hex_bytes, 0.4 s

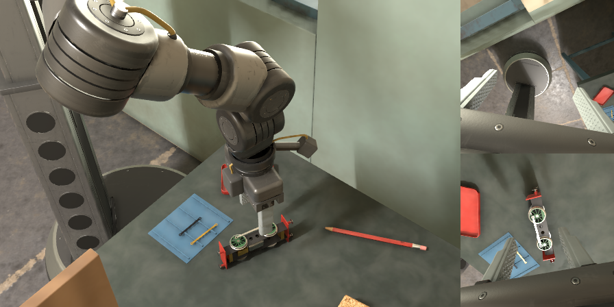R -10 803 628, 0 100 0, 42 0 -91, 60. L 68 538 1199, 0 100 0, 19 0 -98, 110. Camera 898, -5 72 69, 100 6 0

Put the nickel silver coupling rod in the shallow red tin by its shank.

7D97F78808087FF7D77387FF803800800800802000
